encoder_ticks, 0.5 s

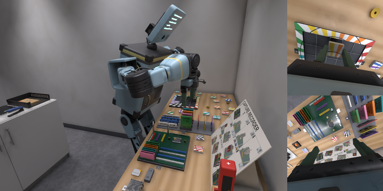R joints 112 45 -81 120 -81 99 -104, 396 -182 278, -1 0 -100, 0 100 0, 110. L joints 64 102 -82 135 70 -59 -128, 231 443 67, 0 0 -100, 22 -97 0, 46. Torso joints 470. Base. Camera 665 -960 602, -55 77 -34, 82 56 -6
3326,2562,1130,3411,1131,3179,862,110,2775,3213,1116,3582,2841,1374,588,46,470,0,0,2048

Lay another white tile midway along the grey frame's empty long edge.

3326,2562,1130,3411,1131,3179,862,110,2748,3181,1091,3553,2794,1410,610,37,470,0,0,2048
